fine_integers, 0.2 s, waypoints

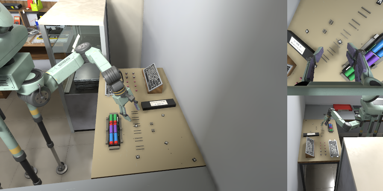R 709 -74 888, 40 -6 -92, -72 -64 -27, 69. Base. Camera 648 -756 1554, 13 77 -62, 99 -12 6
70903,-7409,88825,-26776,12699,-5980,6936,0,0,0

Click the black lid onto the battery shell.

75867,-3192,88802,-28170,9436,-6149,7283,3,-1,0
